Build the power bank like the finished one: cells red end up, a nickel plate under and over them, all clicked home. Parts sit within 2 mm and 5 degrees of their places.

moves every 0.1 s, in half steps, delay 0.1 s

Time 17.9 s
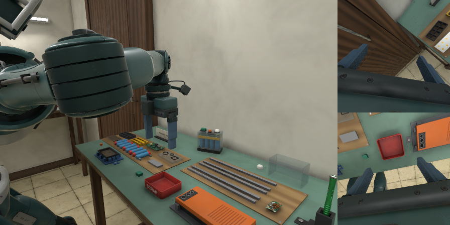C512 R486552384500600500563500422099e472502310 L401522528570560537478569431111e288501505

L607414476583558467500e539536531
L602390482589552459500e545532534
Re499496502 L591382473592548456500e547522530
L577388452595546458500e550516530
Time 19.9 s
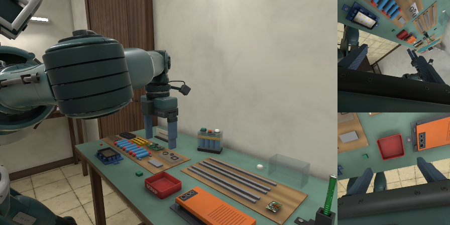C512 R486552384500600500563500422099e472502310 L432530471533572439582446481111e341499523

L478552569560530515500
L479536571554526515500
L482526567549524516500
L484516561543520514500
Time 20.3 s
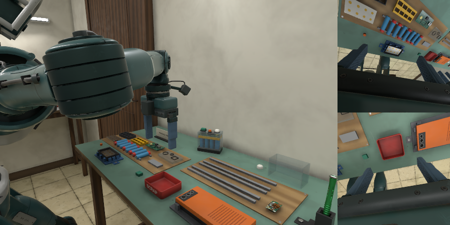C512 R486552384500600500563500422099e472503310 L428540486514594470578471444111e347493521

L486508556536516513500
L488502547528512513500
L491498537522508510500
L494498526518506507500
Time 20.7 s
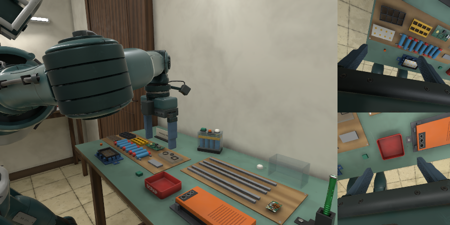C512 R486552384500600500563500422099e472503310 L425542497503600493573493431111e351489520

L496498517510504503500
hold
L499500502502500501500
hold
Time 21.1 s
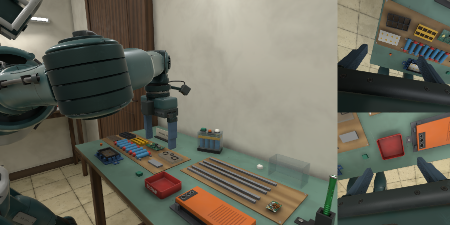C512 R486552384500600500563500422099e472503310 L425542500500600500571500430111e352488519

hold
L506522505500500500492
L512546510
L517568514
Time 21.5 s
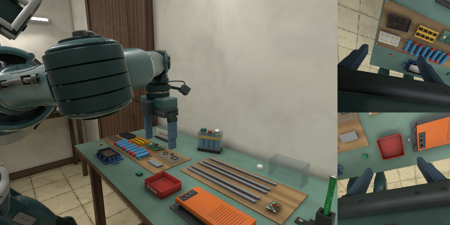C512 R486552384500600500563500422099e472503310 L425545501500600500571500430104e352489519

L522580518e522528502
L525594520
L526600521
L525596520
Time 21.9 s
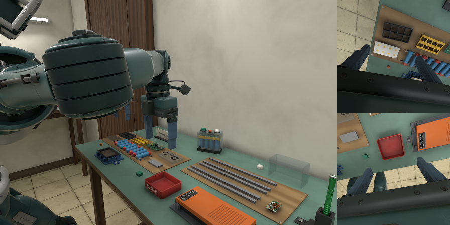C512 R486552384500600500563500422099e472503310 L431565505499600500571500430103e359498520

L519582518
L512566510
L506550505
L502528501
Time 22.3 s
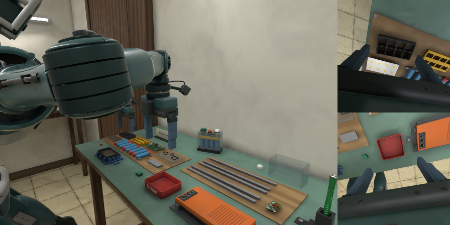C512 R486552384500600500563500422099e472503310 L434579508500600499571500430103e362504519

hold
hold
hold
L504500498
L507502498
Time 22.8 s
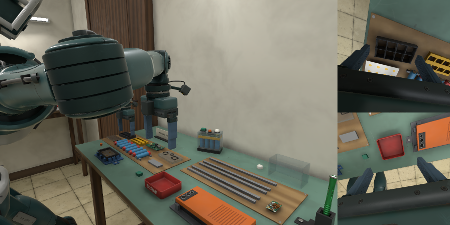C512 R486552384500600500563500422099e472503310 L434581508500600500571500430103e363506519

L504504498
L501504498
L500508500
L500512500
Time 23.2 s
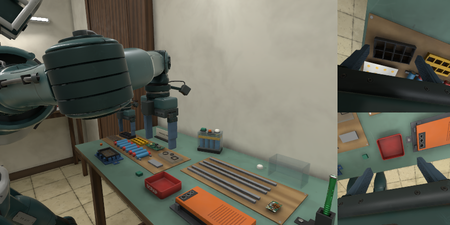C512 R486552384500600500563500422099e472503310 L435582507500600500571500430103e364506519

L500512500
L500508500
hold
hold
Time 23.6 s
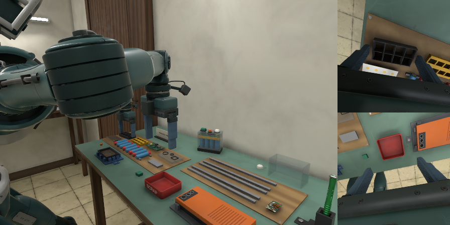C512 R486552384500600500563500422099e472503310 L435584507500600500571500430103e364507519

L500500500500500500484
hold
hold
hold
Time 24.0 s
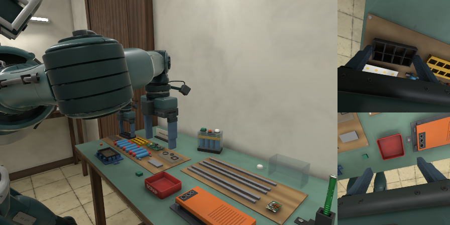C512 R486552384500600500563500422099e472503310 L435584507500600500571500430091e364508519

L500496500
L500482497500500500495
L500468490e497478500
L499466466500502500500e501476498
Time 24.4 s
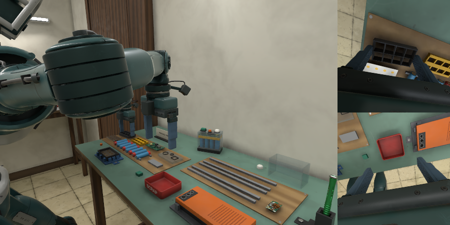C512 R486552384500600500563500422099e472503310 L435582507500600500571500430091e364507519

L496472441e505478497
L492480417500504500500
L491482403500504500500
L492482396500506500500
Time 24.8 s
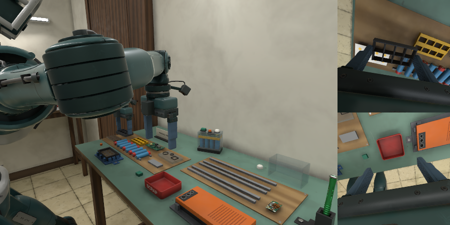C512 R486552384500600500563500422099e472502310 L434576493500600500570500428091e365502518

L493482394
L491482393498504499500
L491482393497506500500
L493482394497506500500e551482469
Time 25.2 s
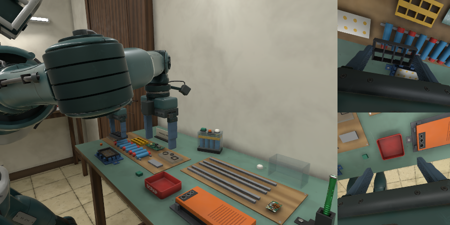C512 R486552384500600500563500422099e472502310 L431573471501600500567500426091e372500515

L492484396500504500500
L490486407500504500500
L491490421
L495504445497504500500
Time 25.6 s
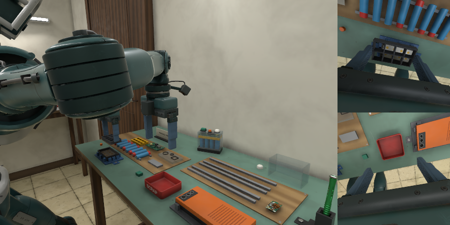C512 R486552384500600500563500422099e472502310 L429570450500600501565500424091e383496508

L499518466
L500516484
hold
hold
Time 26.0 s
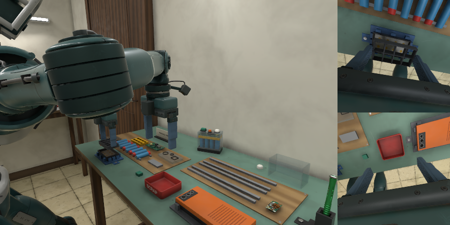C512 R486552384500600500563500422099e472502310 L429572444500600500564500423091e388498504

hold
L495516506
L490530510503502500500
L491532508
L496526502
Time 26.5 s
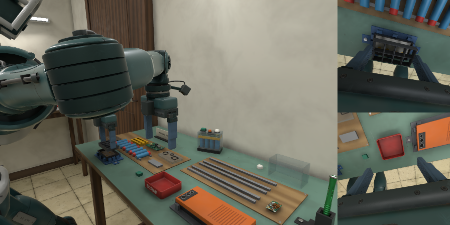C512 R486552384500600500563500422099e472502310 L428575445500600500563500423091e388499505

L498520499
L500516500
L499514502
L500512500
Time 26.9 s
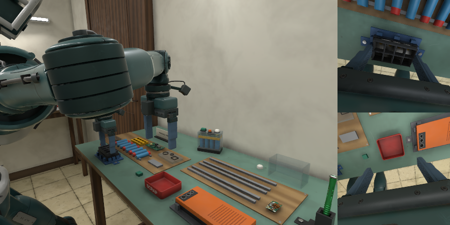C512 R486552384500600500563500422099e472502310 L427580445500600501563500422091e388502505

L500508500
L500506500
hold
hold
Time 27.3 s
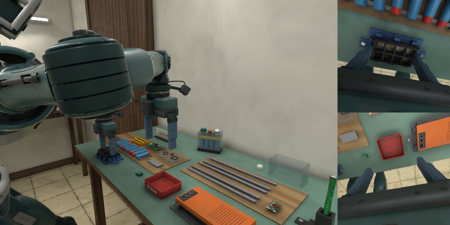C512 R486552384500600500563500422099e472502310 L427581445500600501563501422091e388503504

L500502500500500500510
L500502500500500500509
hold
hold
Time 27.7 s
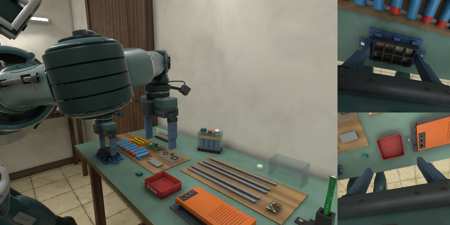C512 R486552384500600500563501422099e472502310 L427581445500600501563501422100e389503504

L500498503
L502482501
L506466505501500498460
L522468523504500495460
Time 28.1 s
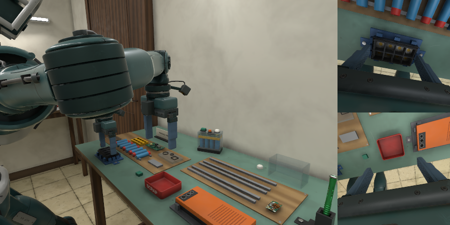C512 R486552384500600500563500422099e472502310 L428578446500600501563501422091e388501505

L540476545505500494460
L553486555505500494460
L553496555505500494460
L539514541504500495460
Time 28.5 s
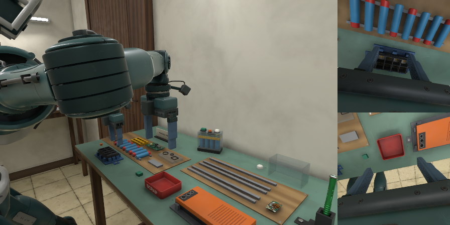C512 R486552384500600500563500422099e472502310 L436575455504600504563501422059e386499506

L520528523503500497466e504510498
L508522509
L503508503501500498500
hold
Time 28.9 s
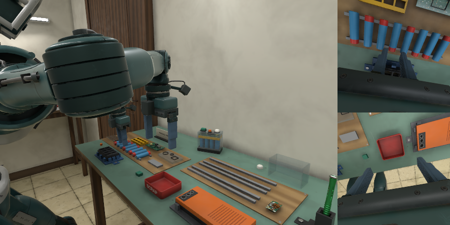C512 R486552384500600500563500422099e472502310 L441579459506600506563500422021e386501506

hold
L496506502
L495512503
L495514503
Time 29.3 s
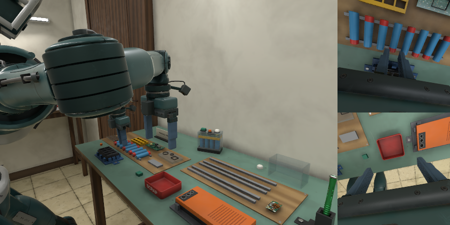C512 R486552384500600500563500422099e472502310 L440579459507600506563500422021e386501506

L496514502
L499520502
L500526500
L500520500
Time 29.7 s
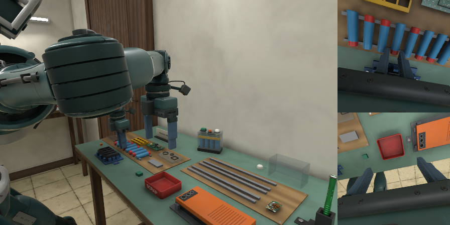C512 R486552384500600500563500422099e472502310 L440584460506600506563500422021e386504506

L500510500
hold
hold
L500500500500498500489
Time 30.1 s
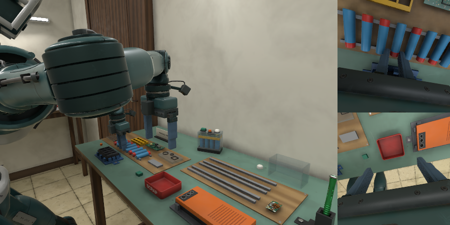C512 R486552384500600500563500422099e472502310 L440585460507600506563500422021e386505506

hold
hold
hold
L500490500
L500472500
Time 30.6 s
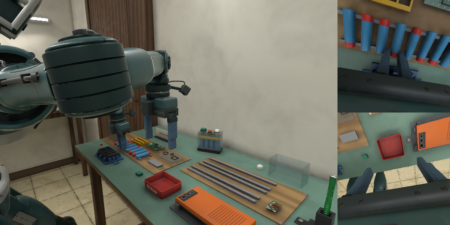C512 R486552384500600500563500422099e472502310 L440585460507600506564500423017e386505506

L500462500493498502500
L500466500480492509500
L498474499472488516500
L498478496469486516500
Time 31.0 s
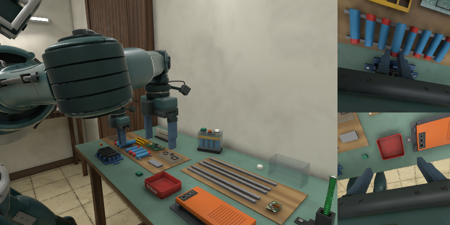C512 R486552384500600500563500422099e472502310 L440579460504600500566497425017e384503508

L497480495469486516500
L495480493468486518500
L496480492468486518500
L495482491468486518500
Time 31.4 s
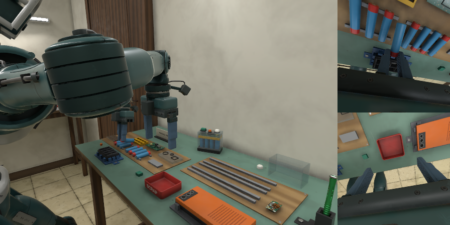C512 R486552384500600500563500422099e472502310 L439573458491596473575489434017e380508511

L493482487469486516500
L493484484469486516500
L493486484469488516500
L493488484466486516500
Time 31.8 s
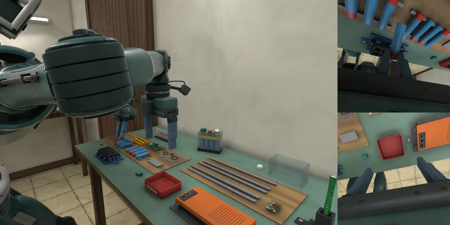C512 R486552384500600500563500422099e472502310 L438570455484585451583485446017e378514512

L491488482468486518500e489526504
Re500496500 L491488482468486518500e489524504
L491488482469486516500
L491488482469486516500
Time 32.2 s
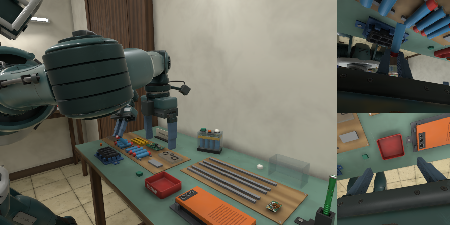C512 R486552384499600500563500422099e472502310 L436567452480571433589484457017e376518513

L491488482468486518500
L491488482468486518500
L491488482469486516500
L491488482469486516500
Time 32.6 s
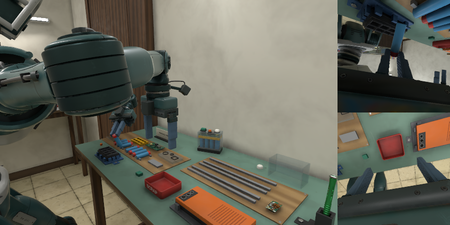C512 R486552384500600500563501422099e472502310 L434564448480550416594487470017e373525513

L492488481466486516500
L492488481466486516500
L491490482469486516500
L491488482469488516500e478530498
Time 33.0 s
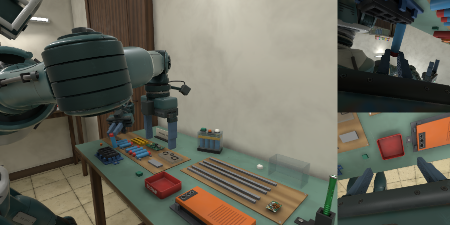C512 R486552384500600500563500422099e472502310 L432561444485524404598494484017e367535513

L493490487476490514500e484522497
L496496492e491512498
L498500499496498502500e497502500
hold
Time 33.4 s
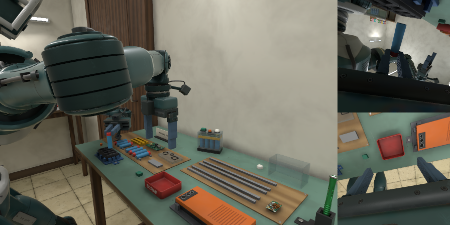C512 R486552384500600500563500422099e472502310 L431560442490509401599500490017e365538512

L502500501
hold
L499502489
L498508470500502500500
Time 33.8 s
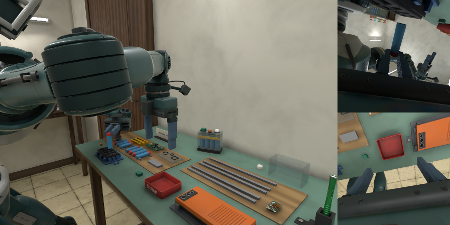C512 R486552384500600500563500422099e472502310 L431560442490509401599500490017e365538512

L496512466
L499512479
L501512493
L498516499
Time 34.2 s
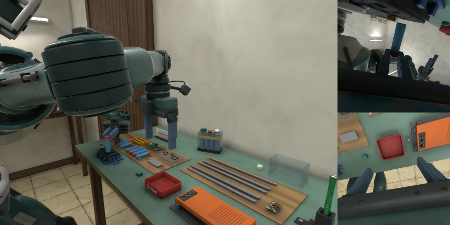C512 R486552384500600500563500422099e472502310 L431562436489508401599500489017e367540511

L498520499
L500520500
L500516500
L500510500
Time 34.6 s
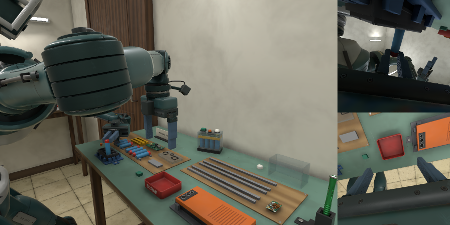C512 R486552384500600500563500422099e472502310 L431566436489508401599500489017e367542510

L500504500
hold
hold
L500500500500500500510
L500500500500500500504
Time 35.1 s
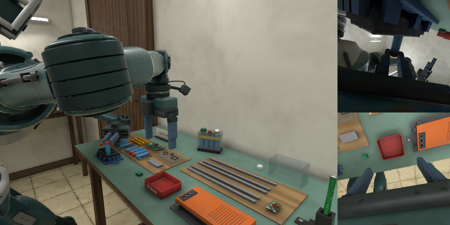C512 R486552384500600500563500422099e472502310 L431567436489509401599500489017e367542510

L500490500
L500470500
L501462506507504495500
L499466514519508489500
